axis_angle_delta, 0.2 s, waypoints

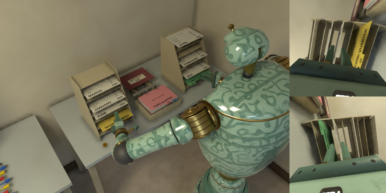R 543 -326 915, 93 36 -2, 2 0 100, 22. L 561 329 955, 94 -34 1, 1 -1 -100, 22. Base. Camera -390 722 2041, 62 -38 -69, -57 -82 -6

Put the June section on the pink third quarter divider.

right position: 0.0 0.0 0.0
left position: 0.1 0.5 0.1; rotation: 0.05 -0.14 0.99 0.2
base: 0.0 0.0 0.0
